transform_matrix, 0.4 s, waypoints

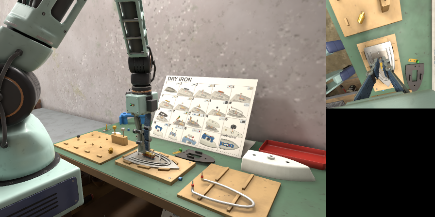R 417 36 901, 0 0 -100, 100 4 0, 12. Base. Camera -108 -480 1204, 75 62 -23, 63 -78 -2
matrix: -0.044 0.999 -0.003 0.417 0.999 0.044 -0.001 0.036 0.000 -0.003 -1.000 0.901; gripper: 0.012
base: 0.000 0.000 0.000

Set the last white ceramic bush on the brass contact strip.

matrix: -0.044 0.999 0.000 0.417 0.999 0.044 -0.001 0.037 -0.001 0.000 -1.000 0.901; gripper: 0.022
